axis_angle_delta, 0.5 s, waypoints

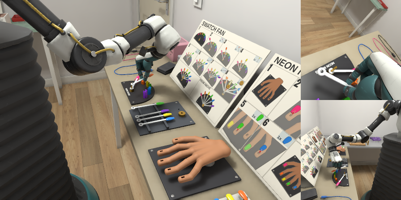R 460 -306 854, 1 6 -100, 21 97 6, 0, tips 15 38 125, 16 56 126, 6 45 64, -10 41 58, -21 40 53. Base. Camera -253 -819 1299, 70 47 -54, 56 -83 0

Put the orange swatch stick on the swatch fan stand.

position: 3.5 4.0 -1.2; rotation: -0.03 0.02 1.00 6.3; thumb: 0.1 0.7 -0.2; index: 0.1 -0.8 -0.2; middle: 0.0 -0.1 0.1; ring: 0.0 0.0 0.0; little: 0.1 0.0 0.0
base: 0.0 0.0 0.0
